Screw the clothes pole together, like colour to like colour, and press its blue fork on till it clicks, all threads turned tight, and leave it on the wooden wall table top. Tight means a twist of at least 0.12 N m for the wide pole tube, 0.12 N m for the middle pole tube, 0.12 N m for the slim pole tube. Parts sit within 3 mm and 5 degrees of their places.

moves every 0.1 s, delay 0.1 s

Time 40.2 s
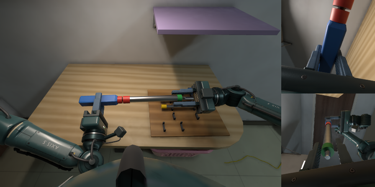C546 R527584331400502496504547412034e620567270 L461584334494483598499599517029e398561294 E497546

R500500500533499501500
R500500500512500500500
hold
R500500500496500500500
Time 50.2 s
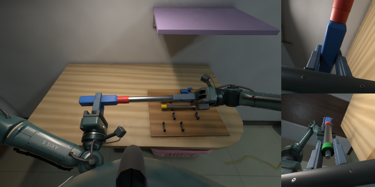C546 R526584330400501496499591541023e621545282 L461584334494483598499599517029e398561294 E497546

R500500500447501498500
R499501500466501498500
hold
hold
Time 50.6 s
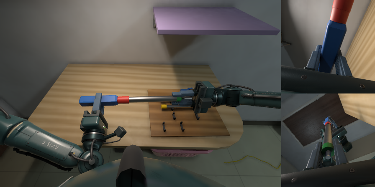C546 R526584330400501496502596472023e620542283 L461584334494484599499599516029e398561293 E497546

hold
L500499500501500500533
hold
hold
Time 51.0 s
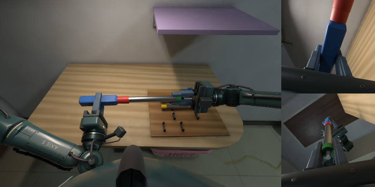C546 R526584330400502496503596471023e620542283 L461583334494483598499599517033e398561293 E497546

hold
hold
hold
hold
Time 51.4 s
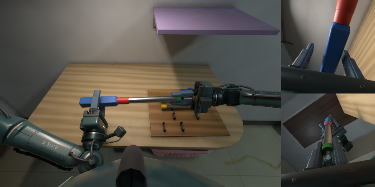C546 R526584330400503496504596471023e620541283 L461583334494483598499598517062e398561294 E497546

hold
L505500500
L513500500e507513499
L525500500e514524498
L539500499e526534498
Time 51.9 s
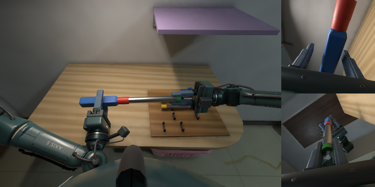C546 R526584330400503496504596471023e620541283 L465584334494483598499599517062e400563294 E497546

L549500499e536541496
L554500499501500500500e542543493
R500499500503500501500 L556499499502501500478e546540490
R500499500508500502500 L557499499503501499500e548537486
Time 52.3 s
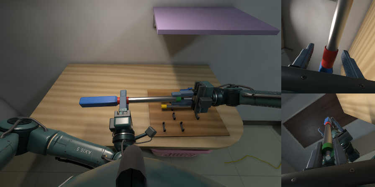C546 R526584330400503496504596471023e620541283 L487583334494482598499598518062e414580292 E497546

R501499500512500502500 L555499499504501499500e549533481
R501499500513500501500 L553499498505501500500e548524483
R500499500510499501500 L547499498504502500500
L539499499503502500500
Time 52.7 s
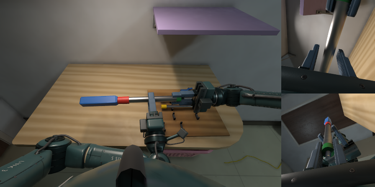C546 R526584331400503496503599488023e621542283 L510583334494476597500597524040e436594285 E497546

R500500500501500501500 L527499500
L516499500
L507499500
L502500500
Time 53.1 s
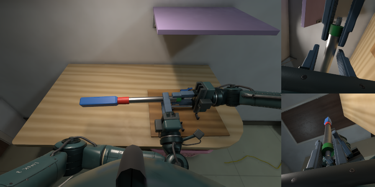C546 R526584331400502496503599490023e620543283 L520583334495475597500597525040e448594284 E497546

hold
L500500500500500500460
hold
hold
hold
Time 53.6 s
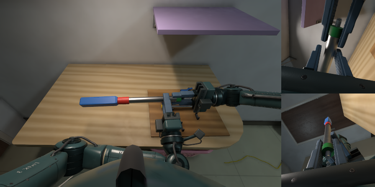C546 R526584330400502496503599490023e620543283 L520583334495475597500597525026e448594284 E497546

hold
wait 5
L501498499
hold
hold
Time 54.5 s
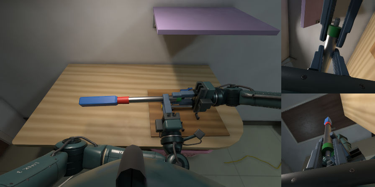C546 R526584330400502495502599490023e620543283 L520583334495475597500597525021e448594284 E497546

hold
R500500500500500500500
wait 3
R500501500500500500517
hold
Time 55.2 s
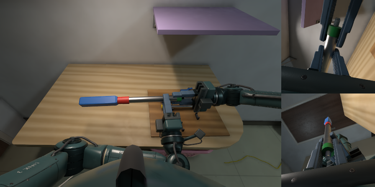C546 R526583330400502495502599490023e621543283 L521583334495475597500597525021e448594284 E497546

hold
hold
hold
R501500500506500501500 L492500501
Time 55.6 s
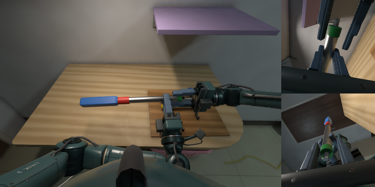C546 R526584330400502495502599490040e620543283 L521583334495475597501597525020e448594284 E497546

R504501501514500501500 L482500501
R508501502526500500500 L466501501499500501500
R511501502539499498500 L449501501497499501500e451497501
R510503504547498495500 L439501502497499501500e441493498
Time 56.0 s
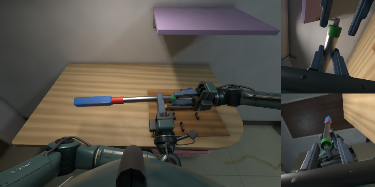C546 R528584331400502496501599512040e621544282 L513583334496476597501597524020e440595284 E497546

R506506507551497492500 L437501502498499501500e438490493
R502508510551496489500 L437501502497499501500e439486489
R500508511551494486500 L439501501497499501500e441482486
R500508511550492485500 L450500501498499501500e453483486
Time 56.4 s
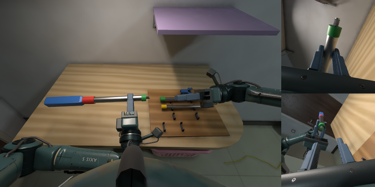C546 R531587334401515497508565576040e622544279 L486584334495481598500598519020e413590281 E497546

R500508511549489484500 L466500501e469487489
R500508511548486484500 L482500501e485492494
R500508511547483483500 L493500500500499501500
R501509511546481483500
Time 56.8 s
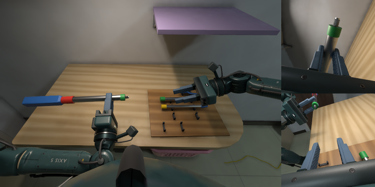C546 R531590338407538502499494600040e622542280 L470584335495483598500598517020e398584276 E497546

R501508511545478483500
R501508511543475482500
R501508511541473481500
R502508511539471480500e493492511
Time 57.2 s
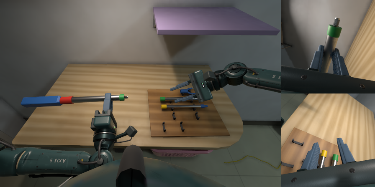C546 R531594343419558506461438568040e620541283 L469584335494483598499598517020e398584276 E497546

R502508510538469480500e492491512
R502507511536467480500e491490513
R502508511533465480500
R502507511531463479500
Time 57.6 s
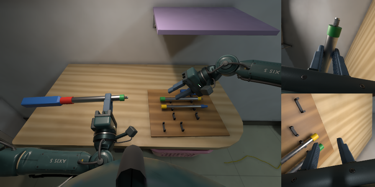C546 R532597348435575510425434500040e617537289 L469584335494483598499599517020e398584276 E497546

R502507510529461478500
R502507511526460478500 L500500500
R502508511523459478500 L500500500500500501500
R500510511519460477500e478490520
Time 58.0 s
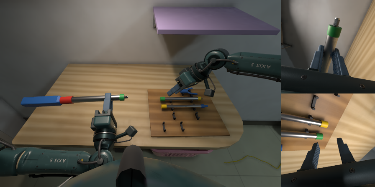C546 R533600353454588513430474433040e611535295 L469584335494483598499598517020e398584276 E497546

R496513512515463476500e473490523
R492517513511467475500
R489520513507472474500
R490517511504479479500
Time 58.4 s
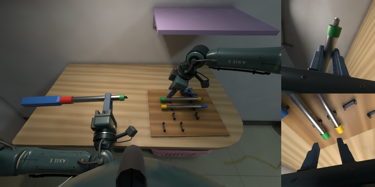C546 R532606358480597516476511403040e599532305 L469584335494483598499598517020e398584276 E497546

R493511508502487486500
R497506503501493492500
R499502501
hold
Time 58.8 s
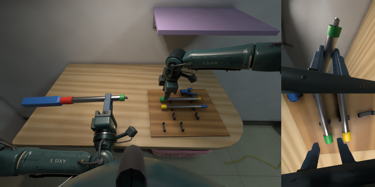C546 R528612362499599517503517401040e587532312 L469584335494483598499599517020e398585276 E497546

R500500500
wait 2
L500500500
L500501501
hold
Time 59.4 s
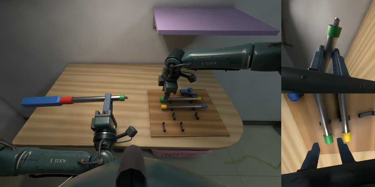C546 R528612362499599517503517402040e586532312 L469584335494483598499599517020e398584276 E497546

hold
R500511502
R499523504
R499529504 L500500500
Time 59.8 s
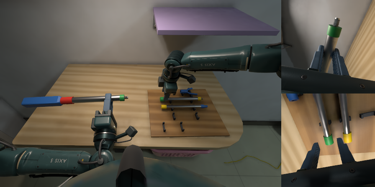C546 R528615363499599517503517402040e586533312 L469584335494483598499599517020e398585276 E497546

R500528505
R500522503
R500513502
R500505501
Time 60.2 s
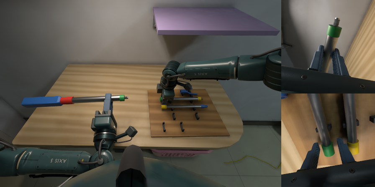C546 R528626364499599517503517401040e583540313 L469585335494483598499599517020e398585276 E497546

hold
R500501500500501500460
hold
hold
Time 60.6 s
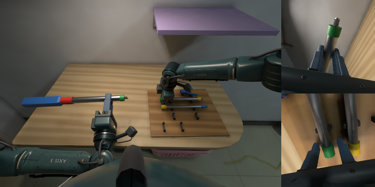C546 R528626364500599517502517401036e582540314 L469585335494483598499599517020e398585276 E497546

hold
hold
hold
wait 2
R500494499
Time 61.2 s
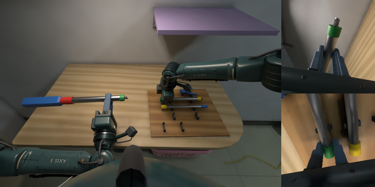C546 R528626364500599517502517402023e582540313 L469585335494483598499599517020e398585276 E497546

R499487498
R496476496501500500500
R492467492e504479498
R485463485504499500500e503473498
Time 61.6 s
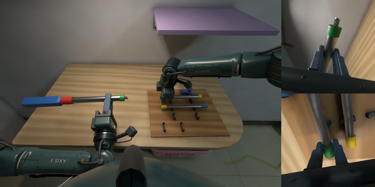C546 R527619363499598518502518402023e584538313 L469585335494483598499599517020e398585276 E497546

R478465477508499500500e501474498
R472468471511499500500e500478498
R468470469514499500500
R467472467515499500500
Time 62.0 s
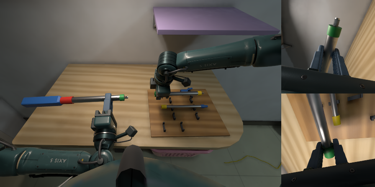C546 R517604353498595531503531405023e584527312 L469584335494483598499598517020e398585276 E497546

R467472467515499501500
R468474469514499501500
R470477473512499500500
R474482481508499500500
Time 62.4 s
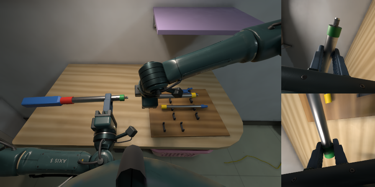C546 R503592339497586552504552415023e576519314 L469584335494483598499599517020e398585276 E497546

R478488489505500500500
R485493495
R492497498
R497499500
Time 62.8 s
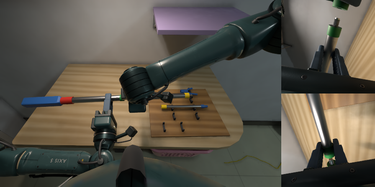C546 R494587334497582557505557418023e566516315 L469584335494483598499599517020e398585276 E497546

R499500500500499500500
hold
hold
R499500501
